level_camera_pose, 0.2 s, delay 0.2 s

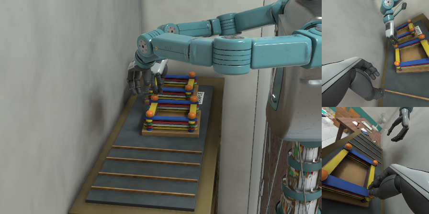R -12 719 1759, 0 100 1, -45 1 -90, 0, tips 14 40 125, 23 48 125, 7 50 125. L -69 614 1479, 1 100 0, 54 0 -84, 36, tips 15 -21 124, 24 -72 126, 7 -72 125. Base. Camera 834, 0 41 91, 100 1 0
R497680690500600501455501410000t500500500i500500500m500500500 L483653620501600500554500416036t500500500i500500500m500500500 B500500500

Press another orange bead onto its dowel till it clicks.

R493681690500600501452501412000t500504499i501502501m500499499
